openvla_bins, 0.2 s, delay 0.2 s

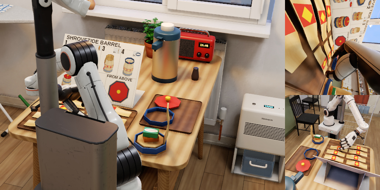R -213 89 1870, 72 68 14, 25 -45 86, 38, tips 21 25 177, 21 108 178, 9 62 105, -14 57 94, -30 55 85. Base. Camera 1772, 4 -88 -47

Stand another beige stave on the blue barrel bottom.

128 128 128 128 128 128 70 128 128 128 128 128 128 128 128 128 128 128 128 128 128 128 128 128 128
